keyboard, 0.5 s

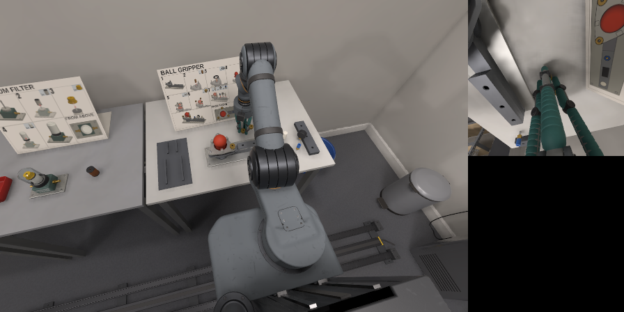R 48 821 656, 0 100 0, -67 0 75, 27. Camera 843, 0 85 52, 100 0 0

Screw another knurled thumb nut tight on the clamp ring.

> x13
